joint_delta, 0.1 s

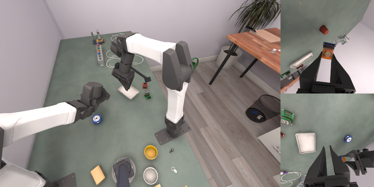R joints 20 11 87 76 71 -21, 332 -159 144, -3 33 -94, -65 71 27, 16. L joints 54 7 125 -7 119 -43, 401 21 103, 82 -29 -50, 57 31 76, 30. Camera -91 -33 640, 57 -27 -78, -43 -90 0

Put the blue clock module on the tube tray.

R466512483482474461500 L519525442534482569490
